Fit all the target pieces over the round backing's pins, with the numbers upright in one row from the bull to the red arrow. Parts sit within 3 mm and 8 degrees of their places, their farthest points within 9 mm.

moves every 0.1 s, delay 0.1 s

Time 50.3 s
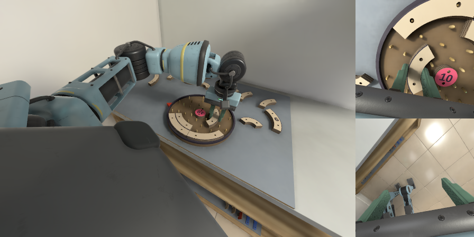C547 R594561194500600500546500411110e594528120 L540594332500600499412500548028e465541347 E552547

L500509500
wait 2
L500504500
L500500500500500500504
L500499500
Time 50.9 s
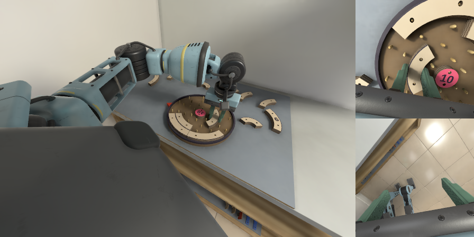C547 R594561194500600500546500411110e594528120 L540595332500600500412500548028e466541347 E552547

hold
hold
L500499500
L500493500
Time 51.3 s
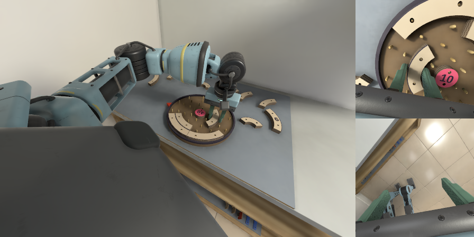C547 R594561194500600500546500411110e594528120 L540594331500600500412500548032e465541347 E552547

L500484500
L500476500
L501474500500500500507
L505483501500498500500
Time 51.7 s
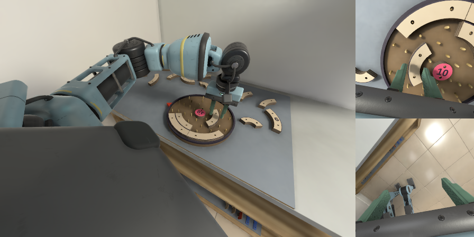C547 R594561194500600500546500411110e594528120 L540587331500600500412500548032e465539347 E552547

L509495502500495500500
L510501502500495500500
L508501502500497500500
L504501501500498500500
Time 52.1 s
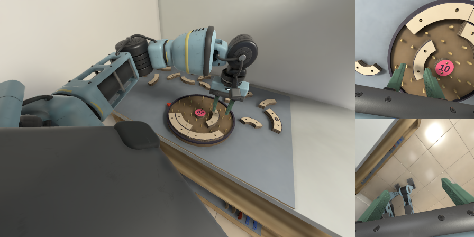C547 R594561194500600500546500411110e594528120 L544584332500600500410500543039e468537346 E552547

hold
hold
hold
B501502498
B505508492
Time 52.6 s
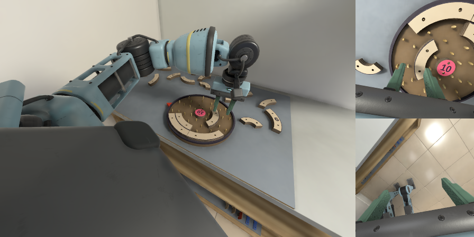C547 R594561194500600500546500411110e594528120 L544584332500600500409500541039e469537346 E552547

B512516483
B517523476
B520528472
B521529471
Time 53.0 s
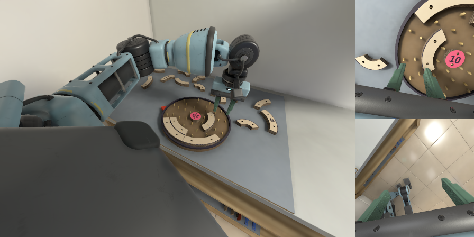C547 R594561194500600500546500411110e595528119 L544584332500600500409500541039e468537344 E552547

B520527472
B516522477
B511515484
hold
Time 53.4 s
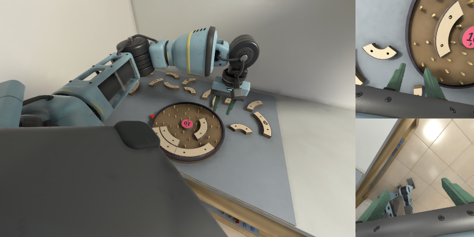C547 R594561193500600499546500411110e595528119 L544584332500600500409500541039e468537344 E552547

hold
hold
hold
hold
